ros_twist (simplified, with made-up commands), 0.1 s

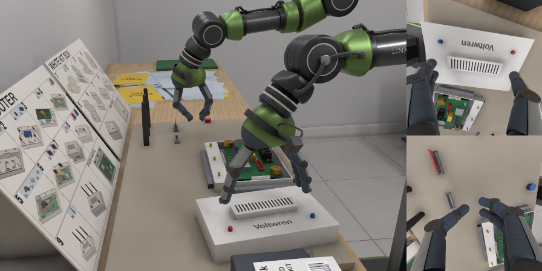R 557 -188 94, -16 -9 -98, -98 10 15, 17, tips 0 -18 146, 12 16 147, -12 16 146. L 474 240 97, -1 0 -100, 99 17 -1, 126, tips 0 75 145, 12 -74 146, -12 -74 146. Base. Camera 643 804 435, -10 -92 -38, -99 11 -1

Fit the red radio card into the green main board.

right_twist: {linear: {x: 0.106, y: -0.187, z: -0.021}, angular: {x: -0.11, y: -0.06, z: -0.07}}
right_gripper: {position: 0.017}
right_thumb: {thumb_x: 0.000, thumb_y: 0.000, thumb_z: 0.000}
right_index: {index_x: 0.000, index_y: 0.000, index_z: 0.000}
right_middle: {middle_x: 0.000, middle_y: 0.000, middle_z: 0.000}
left_twist: {linear: {x: 0.002, y: -0.003, z: 0.000}, angular: {x: 0.00, y: 0.00, z: 0.00}}
left_gripper: {position: 0.126}
left_thumb: {thumb_x: 0.000, thumb_y: 0.000, thumb_z: 0.000}
left_index: {index_x: 0.000, index_y: 0.000, index_z: 0.000}
left_middle: {middle_x: 0.000, middle_y: 0.000, middle_z: 0.000}
cmd_vel: {linear: {x: 0.000, y: 0.000}, angular: {z: 0.00}}
